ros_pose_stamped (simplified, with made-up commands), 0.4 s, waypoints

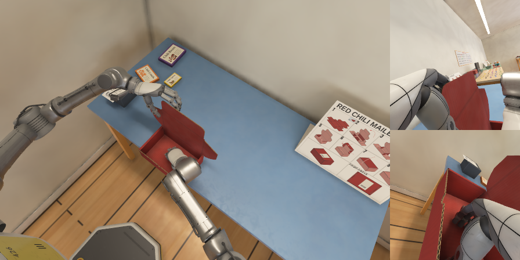R 593 -4 820, 0 -3 -100, 38 92 -3, 74, tips 11 6 134, 25 95 135, 7 96 135, -11 97 131. L 694 105 1052, -1 -68 -74, -52 63 -57, 86, tips 10 0 134, 25 -102 135, 7 -102 135, -11 -102 131. Base. Camera 367 -247 1828, 38 25 -89, 60 -80 3
right_pose: {position: {x: 0.5934, y: -0.0038, z: 0.8197}, orientation: {x: 0.195, y: 0.981, z: -0.015, w: 0.005}}
right_gripper: {position: 0.0738}
right_thumb: {thumb_x: 0.0112, thumb_y: 0.0058, thumb_z: 0.1342}
right_index: {index_x: 0.0252, index_y: 0.0953, index_z: 0.1354}
right_middle: {middle_x: 0.0065, middle_y: 0.0963, middle_z: 0.1353}
right_ring: {ring_x: -0.0112, ring_y: 0.0968, ring_z: 0.1309}
left_pose: {position: {x: 0.6943, y: 0.1053, z: 1.0524}, orientation: {x: 0.252, y: -0.897, z: 0.348, w: 0.104}}
left_gripper: {position: 0.0857}
left_thumb: {thumb_x: 0.0103, thumb_y: 0.0000, thumb_z: 0.1338}
left_index: {index_x: 0.0248, index_y: -0.1019, index_z: 0.1353}
left_middle: {middle_x: 0.0069, middle_y: -0.1019, middle_z: 0.1352}
left_ring: {ring_x: -0.0110, ring_y: -0.1020, ring_z: 0.1315}
base: {forward: 0.0000, left: 0.0000, turn_left: 0.000}

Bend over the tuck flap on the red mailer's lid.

right_pose: {position: {x: 0.5911, y: -0.0056, z: 0.8071}, orientation: {x: 0.194, y: 0.980, z: -0.034, w: -0.006}}
right_gripper: {position: 0.0792}
right_thumb: {thumb_x: 0.0110, thumb_y: 0.0059, thumb_z: 0.1342}
right_index: {index_x: 0.0243, index_y: 0.0944, index_z: 0.1354}
right_middle: {middle_x: 0.0075, middle_y: 0.1083, middle_z: 0.1373}
right_ring: {ring_x: -0.0111, ring_y: 0.0969, ring_z: 0.1309}
left_pose: {position: {x: 0.6798, y: 0.1050, z: 1.0532}, orientation: {x: 0.147, y: -0.909, z: 0.383, w: 0.078}}
left_gripper: {position: 0.0858}
left_thumb: {thumb_x: 0.0099, thumb_y: 0.0000, thumb_z: 0.1337}
left_index: {index_x: 0.0247, index_y: -0.1023, index_z: 0.1352}
left_middle: {middle_x: 0.0069, middle_y: -0.1020, middle_z: 0.1353}
left_ring: {ring_x: -0.0110, ring_y: -0.1021, ring_z: 0.1315}
